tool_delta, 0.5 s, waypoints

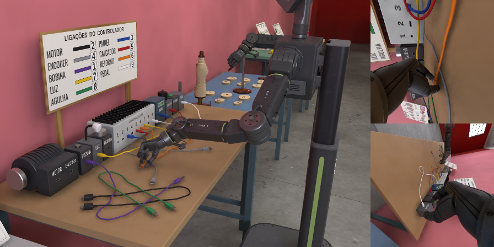R 260 428 2172, -55 81 18, -31 0 -95, 14, tips 12 21 104, 13 58 105, 6 36 62, -8 34 55, -18 33 50. L -144 641 1362, -35 70 -62, 88 2 -48, 4, tips 12 -27 105, 13 -49 106, 6 -37 62, -9 -34 55, -18 -33 50. Base. Camera 652, 1 33 94, 100 -2 0

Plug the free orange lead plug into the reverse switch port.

R500500500500500500501t500500500i500499500m500500500r500500500l501500499 L501501500500500500496t502483495i504518493m500500494r500500496l501500497 B500500500
